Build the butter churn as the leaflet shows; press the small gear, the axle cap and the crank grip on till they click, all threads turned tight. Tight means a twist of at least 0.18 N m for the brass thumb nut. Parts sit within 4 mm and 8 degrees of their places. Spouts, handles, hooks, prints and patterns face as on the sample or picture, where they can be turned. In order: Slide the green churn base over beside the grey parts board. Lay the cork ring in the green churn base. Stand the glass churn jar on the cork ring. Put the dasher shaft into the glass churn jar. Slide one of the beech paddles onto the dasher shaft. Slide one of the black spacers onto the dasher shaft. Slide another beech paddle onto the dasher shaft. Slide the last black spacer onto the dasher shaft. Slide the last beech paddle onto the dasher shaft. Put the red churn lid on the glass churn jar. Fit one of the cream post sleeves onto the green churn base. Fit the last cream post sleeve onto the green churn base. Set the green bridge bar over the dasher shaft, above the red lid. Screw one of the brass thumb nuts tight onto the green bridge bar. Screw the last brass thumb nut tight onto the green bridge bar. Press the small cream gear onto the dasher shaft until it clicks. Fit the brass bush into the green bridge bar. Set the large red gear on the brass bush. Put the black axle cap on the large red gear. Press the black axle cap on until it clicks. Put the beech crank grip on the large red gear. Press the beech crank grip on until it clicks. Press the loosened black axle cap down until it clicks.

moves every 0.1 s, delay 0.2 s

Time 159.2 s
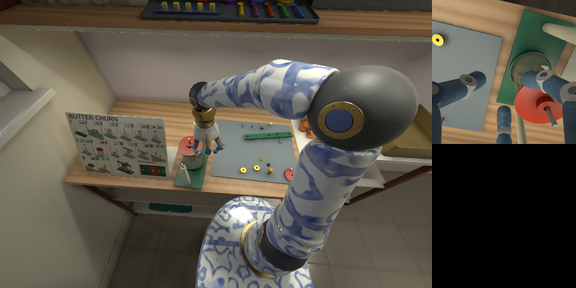C555 R503636344500600501411500546047t500468647i527516647m473516647e549535287

R543518528501516500500t500498500i502501500m498501500
R543518529501516499500
R542518529500517499500t500497500i502501500m498501500e518512520
R542518529500519500500
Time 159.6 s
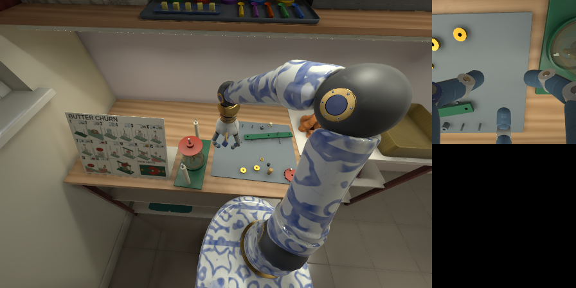C555 R523644356500600501425500567052t500466647i530517647m470517647e555538295

R543518528501520500500i502501500m498501500
R543518528501521500500t500497500i503502500m497502500
R542519528501522500500
R542519529501521499500t500496500i504502500m496502500
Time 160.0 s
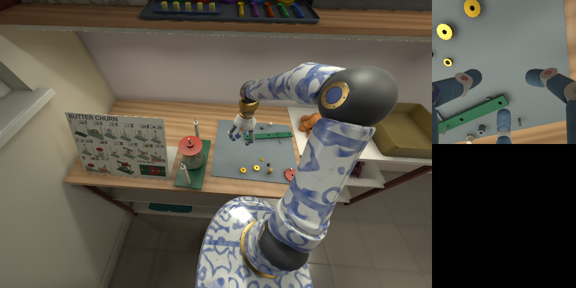C555 R545653370500600500453500588059t500462647i533519647m467519647e563545304

R542518529501520499500
R542517528501518500500
R543517528501515500500
R542518528501512500500
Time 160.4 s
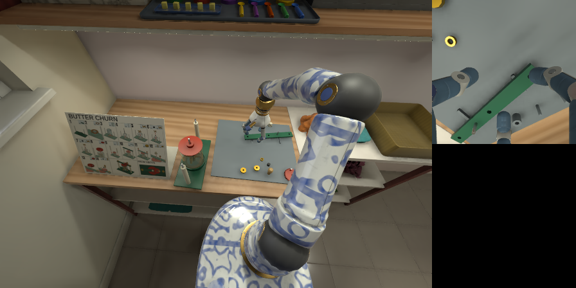C555 R564662383500600500481500598066t500459647i535520647m464520647e570554313

R539518527501509500500
R532515521501505499500
R522511515501502499500
R511505508
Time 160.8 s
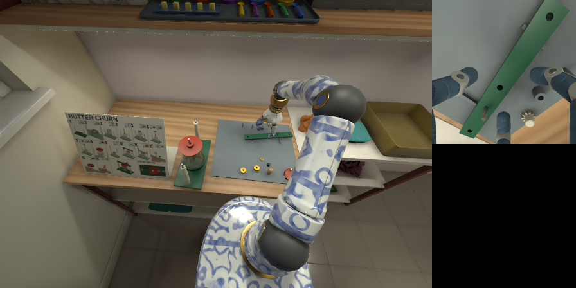C555 R579669392500600500492500600066t500459647i536520647m464520647e576566321

hold
hold
hold
hold
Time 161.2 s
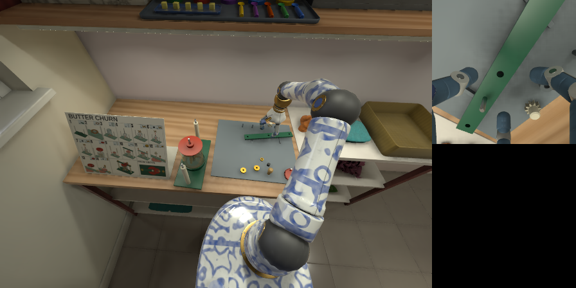C555 R582670394501600500493500600066t500459647i536520647m464520647e577568322

hold
hold
R499499500
hold
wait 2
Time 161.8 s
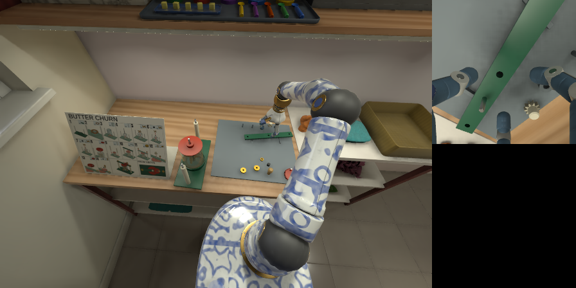C555 R581670394501600501493499600066t500459647i536520647m464520647e577568322

R500506500
R500513500500500501500
R500516501
R500516501
R500514500e504508503
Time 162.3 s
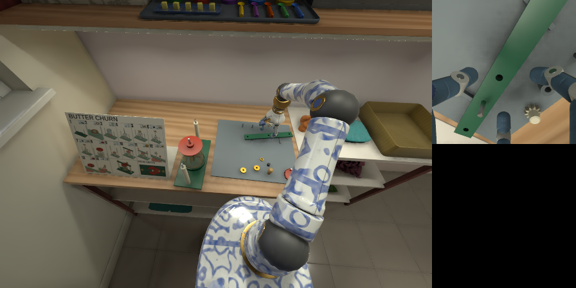C555 R581674394500600500493500600066t500459647i536520647m464520647e578570324

R500510499
hold
R500501500
hold
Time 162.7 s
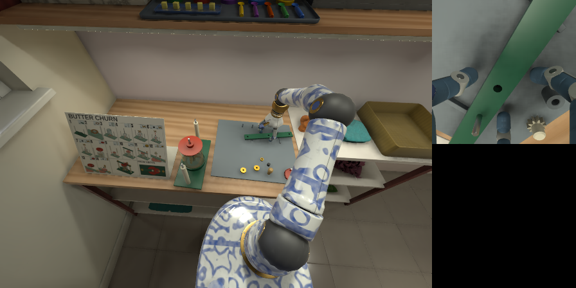C555 R581679394500600500493500600066t500459647i536520647m464520647e579573325

Rt500505500i495497500m505498500
Rt500511500i490494500m510495500
Rt500512500i489494500m511494500
Rt500512500i489494500m511494500
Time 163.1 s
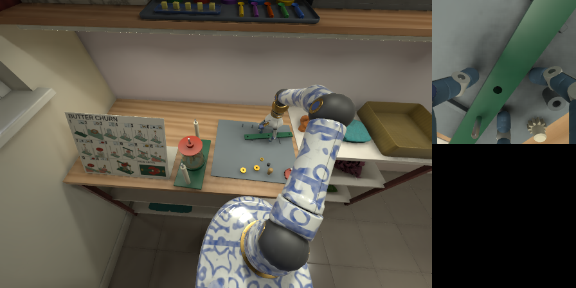C555 R581679394500600501493499600056t500464647i531518647m468518647e579573325

Rt500504500i495498500m505497500
Rt500506497i493495496m507495496
Rt500512494i485490492m514490492
Rt500517492i481487489m518488489
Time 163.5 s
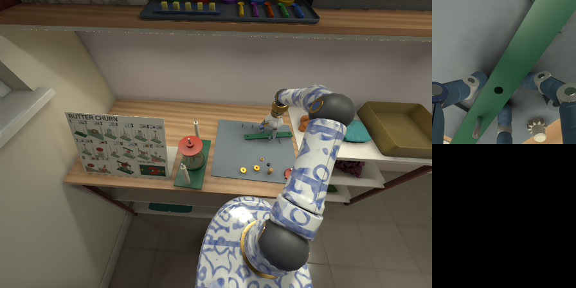C555 R581679394500600501493499600040t500470647i523514646m477514646e579573325

R500496500t500517493i484489491m516489492
R500491500t500519493i485488492m514489493
R500486500i488488493m510490495
R500484500i489489494m510489494
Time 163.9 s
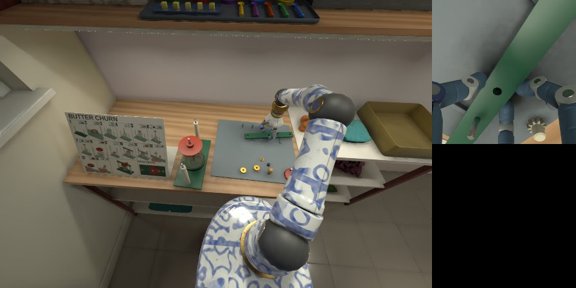C555 R581678394500600501493499600029t500471646i514513643m486513642e579572324

R500487500
R500494499
R500498500
hold
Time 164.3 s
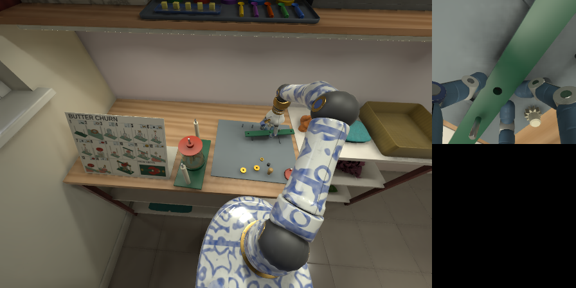C555 R581673394500600501493499600029t500471646i514513643m486513643e578569323

hold
R490494495500499500500
R479489490500497500500
R470485486499494500500
R465484483499490500500
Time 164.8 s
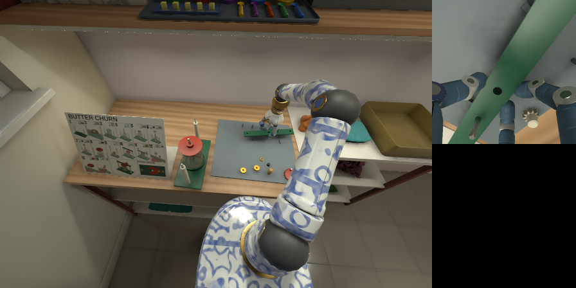C555 R577671392500600501490499600029t500471646i513513643m486513643e576566321

R462483482499486500500
R462482482499484500500
R463482483498483500500i491488493
R463483483498482500500
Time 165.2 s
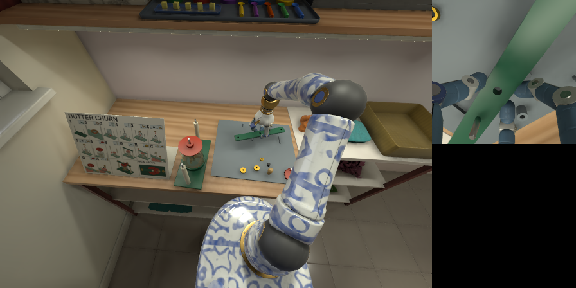C555 R560664385500600500471500596029t500471646i513513643m486513643e570557316

R463483483499481500500e491488490
R463482483499481500500
R463482483498481500500
R463483483498481500500
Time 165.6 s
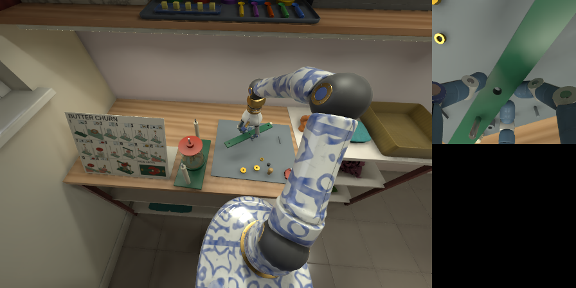C555 R544656377501600499445502584029t500471646i513513643m486513643e565551312

R463483483499481500500
R463482483499480500500
R463483482499480499500
R463483483499481499500
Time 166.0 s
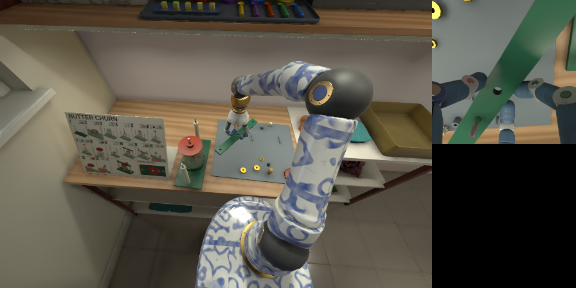C555 R525647369503600498420504560029t500471646i513513643m486513643e559546308

R463483483499482500500i492487494
R463483483499482500500
R463483483499483499500
R463482483499484500500
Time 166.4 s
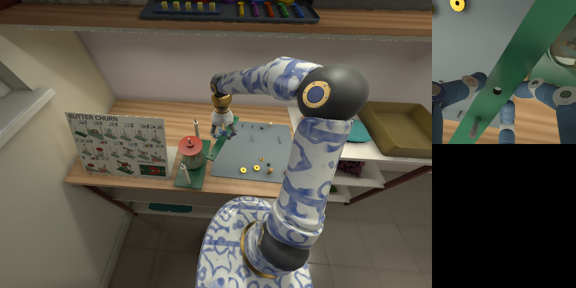C555 R510641362504600498408505538028t500470646i513513643m486513643e553544305

R463482483499486500500i490489494e490499500
R464483483500488500500
R469486485500492500500
R476489488500496500500
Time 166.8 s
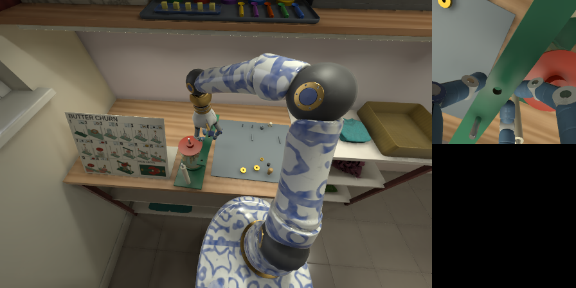C555 R492633354506600499401506516028t500470646i513513643m486513643e547543304

R487493494
hold
R500499500
hold
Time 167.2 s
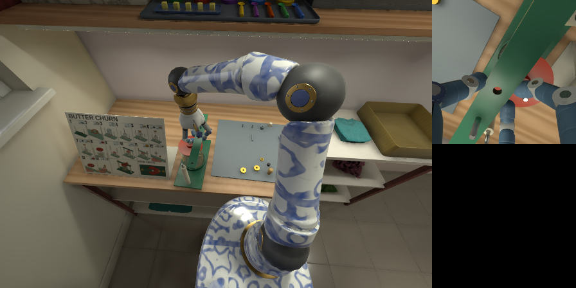C555 R487631351506600499401506513028t500470646i513513643m486513643e544543304

hold
hold
R501500500
hold
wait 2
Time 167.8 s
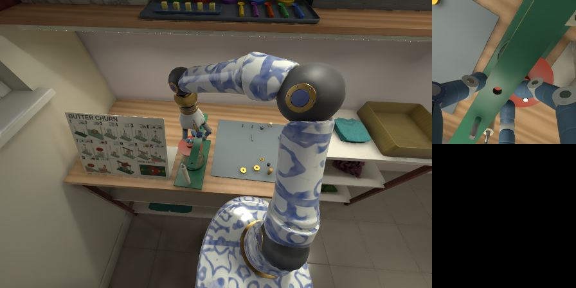C555 R487631351505600499401506514028t500470646i513513643m486513643e544543304

R491500502
R482501505499500500500
R478503507
R479503507
R485503504
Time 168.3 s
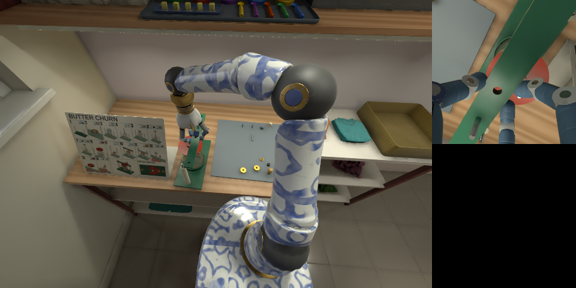C555 R482632353506600498401506513028t500470646i513513643m486513643e541546309

R492505502500500500500
R498505500
R500504500
R501504499
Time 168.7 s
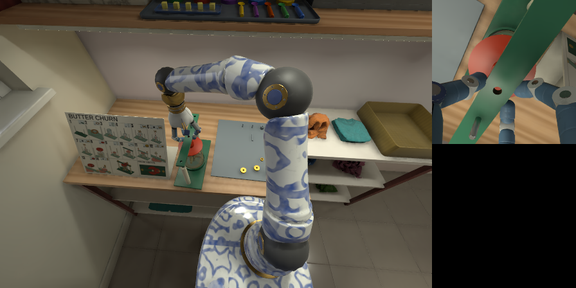C555 R476634355506600497401506513028t500470646i513513643m486513643e537549312

R501505499
hold
hold
hold
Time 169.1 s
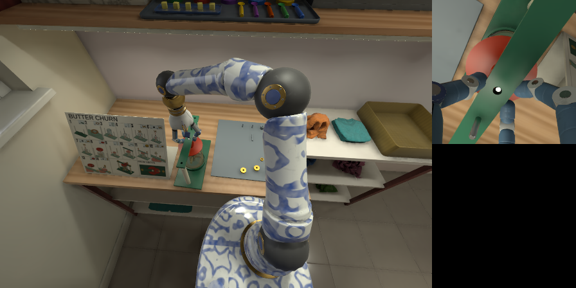C555 R477636354506600497401506513028t500470646i513513643m486513643e537549312

hold
R500506500
R500512499
R500512499
R501509499t500514495i492492495m507492496
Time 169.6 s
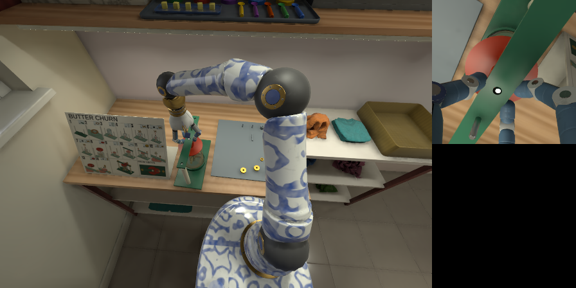C555 R477638354506600497401506513028t500470646i513513643m486513643e537550313

R500505500t500505499i497497499m502497499
Rt500499500i501500500m499500500
Rt500499500m499501500
Rt500499500i502501500m498501500
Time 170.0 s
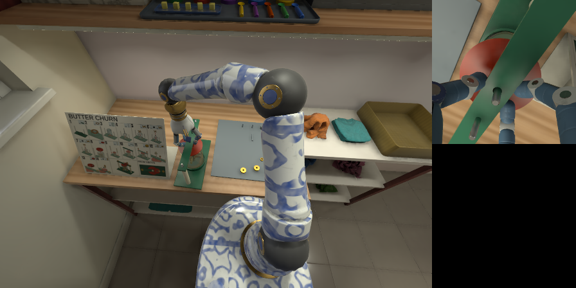C555 R476642354506600497401506513031t500468647i514514643m486514643e537551314

Rt500499499i503501500m498501500
Rt500495499i509503501m492503501
Rt500489500i517506503m486505503
Rt500493500i515505502m486504503
Rt500498500i510503501m489503502
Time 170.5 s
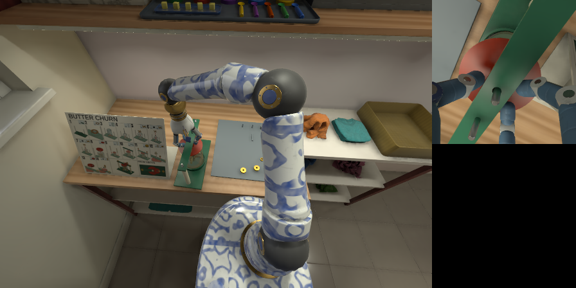C555 R477642354506600497401506513046t500462646i523517645m478517644e537551314

Rt500502500i505501501
Rm496501501
hold
Ri501500500
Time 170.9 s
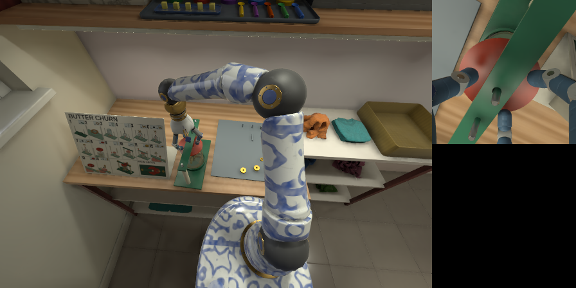C555 R477642354506600497401506513062t500461646i533520646m467520647e537551314

hold
R500498500
R500488500
R501477500500499500500t500502500i498498500m503498500
R504470499500496500500t500508500i493496500m504497500
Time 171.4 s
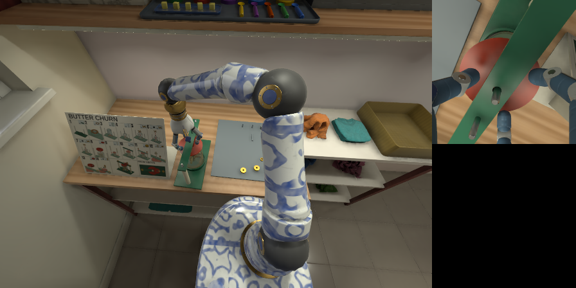C555 R476640354506600497401506513062t500461646i534520646m466520647e537550313

R508469499500491500500t500510500i492495500m504497500
R518477496500481500500t500504500i496498500m505497500e518490489
R528488493500471501500t500503500i497498500m505498500
R536498491499467501500m503499499
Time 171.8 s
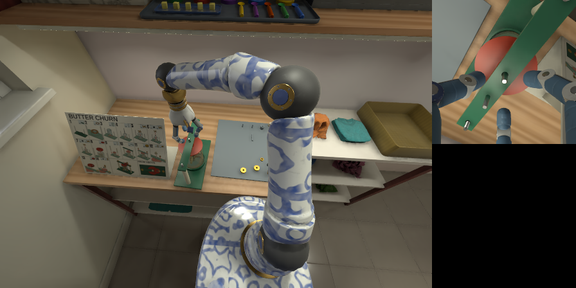C555 R483627353505600499401505491047t500469646i527516646m472516647e542546308

R540507490499466501500t500508498i491494497m508495497
R542515490499466501500t500502499i497498499m503498499
R542520490499466501500t500506498i492495497m509494497
R541526490499467501500t500497502i504502502m497502502e531500491
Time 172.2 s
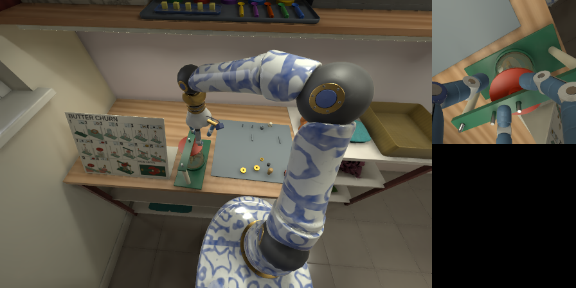C555 R498630349503600501415504448035t500474645i522512645m478513645e555540299

R541531490499467500500t500496502i504503502m496502502e533505496
R540534491499466500500
R538536491499466501500
R537538491499466501500
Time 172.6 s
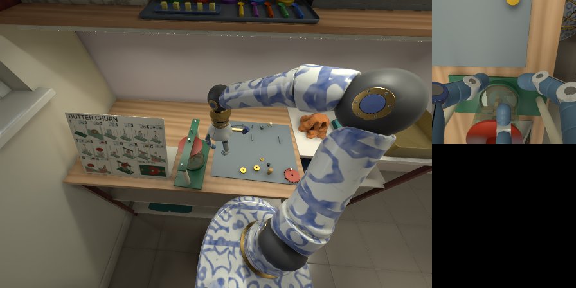C555 R516643345501600502452502412040t500471647i524514646m476514646e569542296

R536538492499467500500
R533536493499467500500
R530533493499467500500
R525528494499472500500
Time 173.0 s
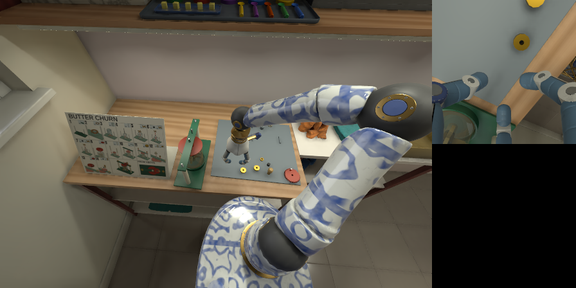C555 R531660341499600501502501400042t500471647i525515647m475514647e584550299

R519522496500479499500
R511512498500488499500
hold
hold
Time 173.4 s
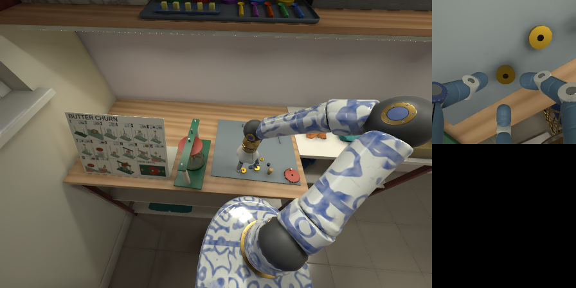C555 R540670339499600500535500406042t500471647i525515647m475514647e592557301

hold
R500500500
hold
R500503500
R499509500
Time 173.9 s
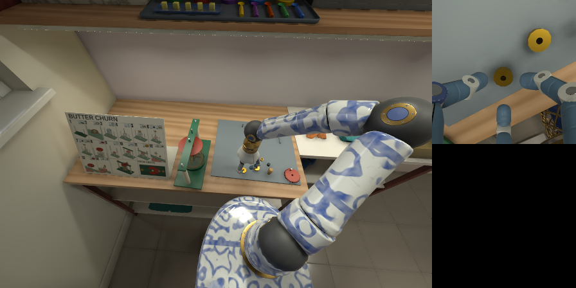C555 R540670339499600500535500406042t500471647i525515647m475514647e592557301

R499514500501500501500
R500516500
R500515500
R500511500
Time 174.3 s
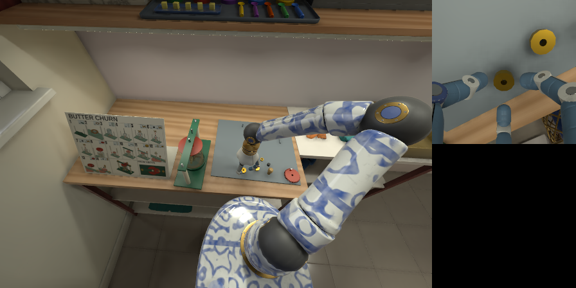C555 R540675339498600501535501406042t500471647i525515647m475514647e592559305

R499507500
hold
R500500500
hold
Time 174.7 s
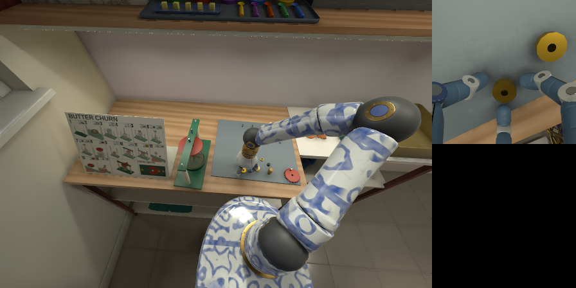C555 R540679339498600501535501406042t500471647i525515647m475514647e591561307

Rt500506500i496497500m504498500
hold
Rt500506500i496497500m505498500
Rt500506500i496498500m505498500
Ri496498500m504497500
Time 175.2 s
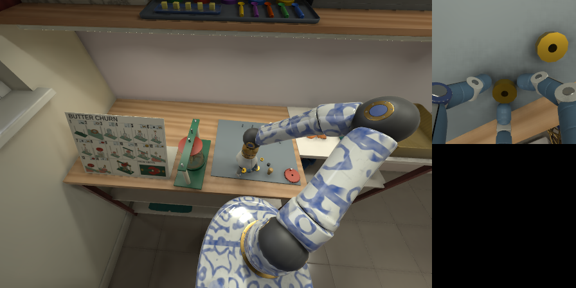C555 R540679339498600501535501406031t500477647i521512647m479512647e591561307

Rt500503499i497498499m503498499
Rt500506497i493496497m507496497
Rt500501500i498499500m502499500
R500497500t500502499i497498499m503498499
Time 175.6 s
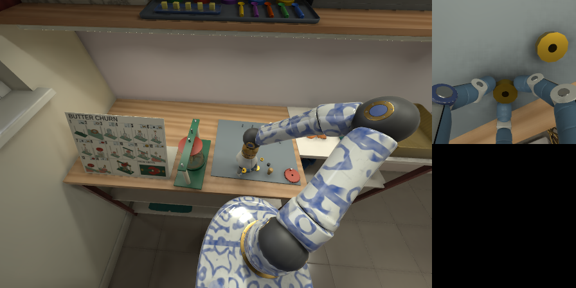C555 R540679339498600501535501406023t500481646i518510646m483510646e591561307

R500491500t500506498i493496497m507496497e503498495
R500487500t500509496i490494495m510494495
R501486500t500507497
R500489499i491495496m509495496
